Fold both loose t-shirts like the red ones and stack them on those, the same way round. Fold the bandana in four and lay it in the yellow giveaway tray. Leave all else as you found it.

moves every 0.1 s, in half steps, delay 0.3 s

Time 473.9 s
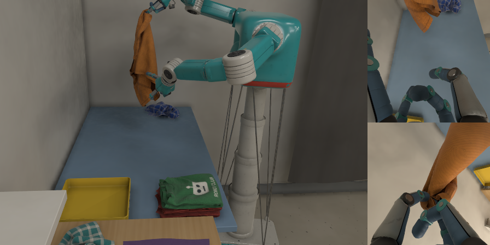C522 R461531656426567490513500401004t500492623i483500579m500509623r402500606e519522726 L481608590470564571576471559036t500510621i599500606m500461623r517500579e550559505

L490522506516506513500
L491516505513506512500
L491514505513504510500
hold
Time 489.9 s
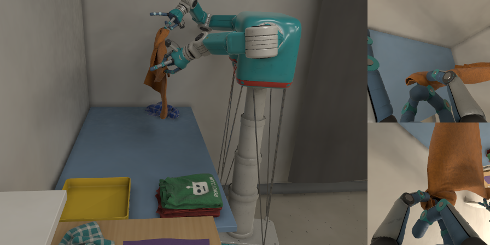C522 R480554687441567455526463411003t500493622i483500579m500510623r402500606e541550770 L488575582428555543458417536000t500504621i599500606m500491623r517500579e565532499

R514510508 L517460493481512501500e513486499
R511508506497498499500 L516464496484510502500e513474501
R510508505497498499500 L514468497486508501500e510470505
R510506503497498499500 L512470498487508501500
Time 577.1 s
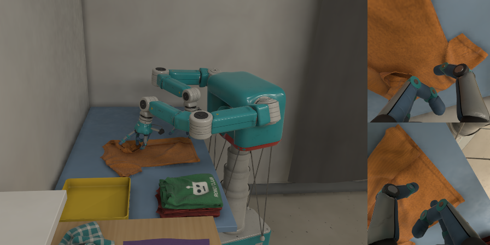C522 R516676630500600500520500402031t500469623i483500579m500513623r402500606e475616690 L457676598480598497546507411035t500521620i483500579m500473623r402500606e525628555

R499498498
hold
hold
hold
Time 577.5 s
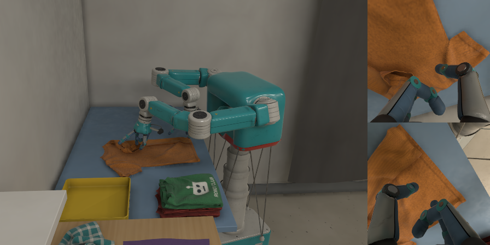C522 R516676630500600500520500402031t500469623i483500579m500513623r402500606e475616689 L457676598480598497546507411037t500524622i483500579m500474623r402500606e525628554

Rt500505500m500507500
Rt500506500m500507499
Rm500507500
Rm500508501
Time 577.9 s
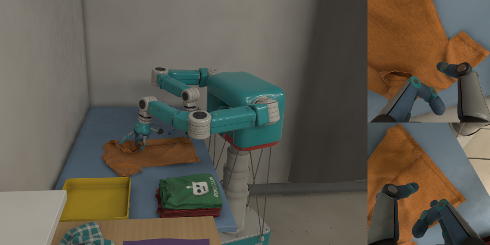C522 R516676630500600500520500402031t500469623i483500579m500513623r402500606e475616689 L457676597480598497546507411040t500527623i483500579m500474623r402500606e525628554

Rm500506501
hold
hold
hold
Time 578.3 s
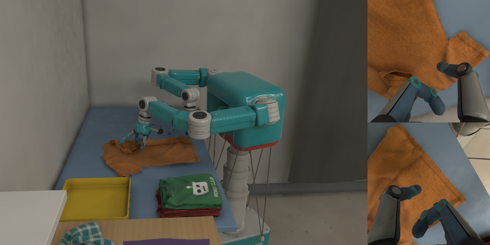C522 R516676630500600500520500402033t500475623i483500579m500521623r402500606e475616689 L457676597480598497546507411040t500527623i483500579m500474623r402500606e525628554

hold
R487492510500506500500 L514492486499502498500
R472488517500512500500 L526486473
R461484522500518500500 L536482467500504496500
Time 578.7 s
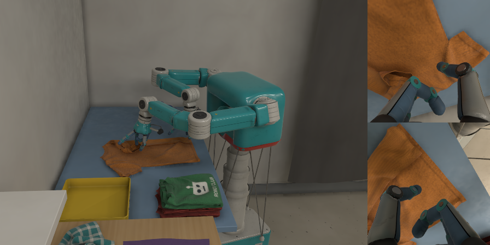C522 R516676630500600500520500402036t500475623i483500579m500525623r402500606e475616689 L457676597480598497546507411040t500527623i483500579m500474623r402500606e525628554

R454482524500520500500 L542480464500504494500
R446482527500522500500 L547480460500506494500
R441482530501524502500 L552482463500506494500
R435482527501528502500 L558482467502506493500
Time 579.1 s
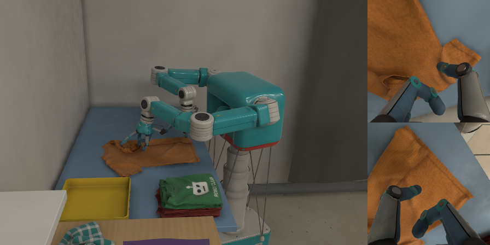C522 R509674634500600500510500401036t500475623i483500579m500525623r402500606e473615698 L463674592482598498544506410040t500527623i483500579m500474623r402500606e529627546

R428484526500530500500 L562484476501506491500
R423490522500530500500 L567490489501506491500
R419494519500532500500 L569494501501506491500
R413496514500534500500 L578496508500506489500
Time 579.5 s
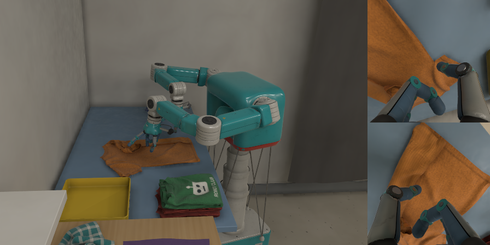C522 R498671639500600500494500400036t500475623i483500579m500525623r402500606e472613707 L473671585485599498541504409040t500527623i483500579m500474623r402500606e533627537

R410498511500534500500 L585498514500508489500e519496478
R407500510501534502500 L587500520501508491500e521502477
R407502508501534502500 L586502522501506491500e517506483
R409504503500534500500 L582502522501506491500
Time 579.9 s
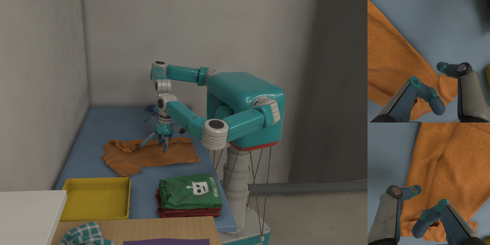C522 R480670643500600500470500405036t500475623i483500579m500525623r402500606e472613715 L488670584492600499537502407040t500527623i483500579m500474623r402500606e539628530

R413504502500532500500 L571504524502508493500
R420506499501530502500 L562508527502506495500
R429508495499528503500 L556514534500506496500
R439514487498526501500e499504464 L548518541500506496500
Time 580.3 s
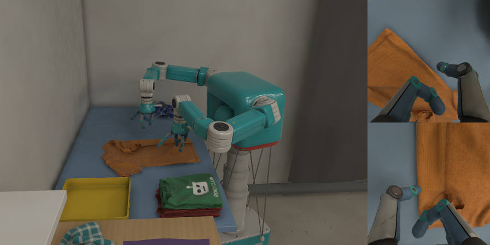C522 R459671645501600500447500416036t500475623i483500579m500525623r402500606e472614716 L507670588498600499532500405040t500527623i483500579m500474623r402500606e543628526

R448522482500524500500e501508459 L542522546500506496500
R459530477501520502500 L535524546
R465536475501518502500 L530524544499504498500
R470532477499516503500 L522520541
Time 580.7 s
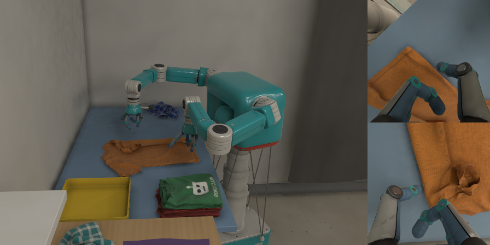C522 R443673644501600500430500429036t500475623i483500579m500525623r402500606e472616710 L519674595502600500527500404040t500527623i483500579m500474623r402500606e542631528

R479528478498512501500 L519516533502504499500
R489516487500506500500 L512508519
L505502507500500500500
hold
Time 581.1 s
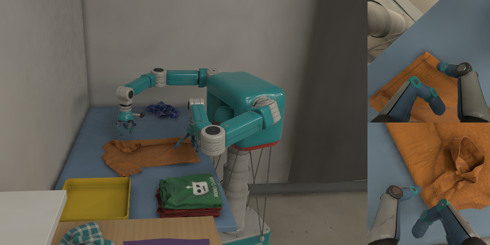C522 R434681639500600500420500440036t500475623i483500579m500525623r402500606e472621700 L525679604503600500524499403040t500527623i483500579m500474623r402500606e537635534

hold
hold
hold
hold
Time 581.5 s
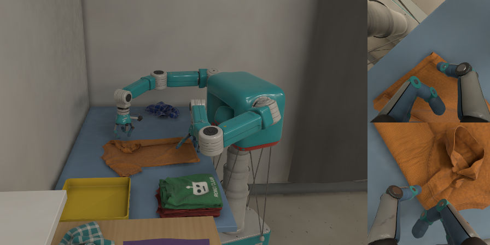C522 R433683637500600500419500442036t500475623i483500579m500525623r402500606e473622697 L527681607503600500524499403040t500527623i483500579m500474623r402500606e536637536

R502496499
hold
hold
R503496501
